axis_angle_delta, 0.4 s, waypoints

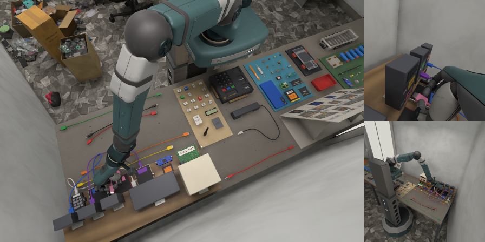R 396 -572 913, 45 -7 -89, -3 -100 7, 5, tips 19 32 107, 18 58 109, 7 46 62. Base. Camera 520 -355 1690, -33 18 -93, 40 92 3

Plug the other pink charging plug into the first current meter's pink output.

position: 0.2 -0.1 0.0; rotation: 0.69 0.65 0.31 2.4; gripper: 0.0; thumb: 0.0 1.2 -0.7; index: 0.2 -1.1 -0.7; middle: 0.0 0.0 0.0
base: 0.0 0.0 0.0
